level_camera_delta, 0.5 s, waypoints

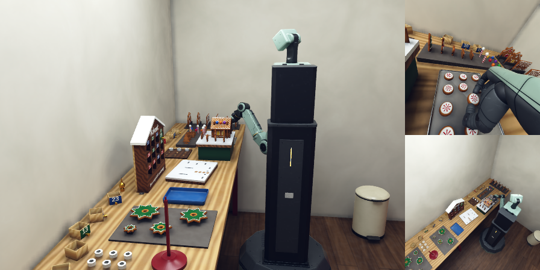R 138 725 2473, -16 97 -18, -75 0 66, 16, tips 23 32 128, 23 81 130, 8 53 82, -13 50 72. Base. Camera 1611, -1 28 96, 100 2 0

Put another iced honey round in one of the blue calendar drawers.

R670454594500539500498t500501499i500498499m500500500r500499500 B500500500
